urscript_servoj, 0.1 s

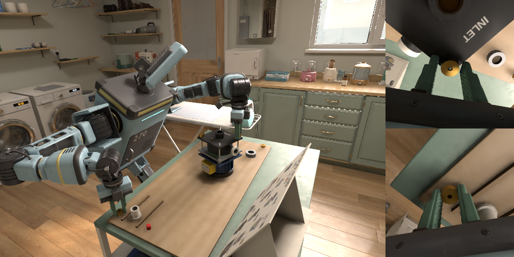R joints 136 96 -108 135 87 -89 69, 324 -413 27, 0 0 -100, 49 87 0, 24. L joints 136 7 -89 58 101 -101 -118, 601 46 199, 0 1 -100, -18 98 1, 34. Torso joints 361. Base. Camera 931 -845 633, -49 78 -39, 86 52 -5
servoj([2.3732, 1.6747, -1.8891, 2.3608, 1.5202, -1.5599, 1.2003]) # right
rq_move(200) # right
servoj([2.3774, 0.1233, -1.5526, 1.0120, 1.7703, -1.7698, -2.0552]) # left
rq_move(177) # left
set_torso([0.361])
set_base([0.000, 0.000, 0.0000])

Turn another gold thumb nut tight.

rq_move(229) # right
servoj([2.3860, 0.1236, -1.5667, 1.0110, 1.7851, -1.7619, -1.5686]) # left
